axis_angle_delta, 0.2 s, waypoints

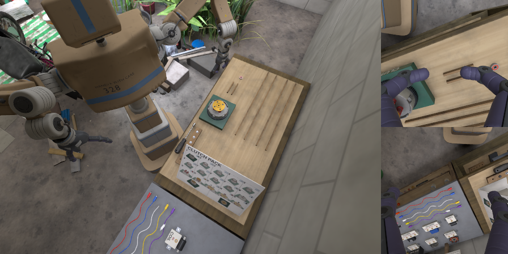R 340 -228 1274, 0 0 -100, 0 100 0, 126, tips 0 -74 146, 0 74 147. L 97 558 993, 0 0 -100, -20 98 0, 40, tips 0 29 130, 0 -28 130. Base. Camera 715 34 1961, -35 16 -92, 49 87 -4

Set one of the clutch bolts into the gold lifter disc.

right position: 0.0 0.0 0.0
left position: 1.4 -1.3 -0.2; rotation: -0.02 0.01 -1.00 4.0; gripper: 3.0; thumb: 0.0 -0.6 0.0; index: 0.0 0.5 0.0
base: 0.0 0.0 0.0
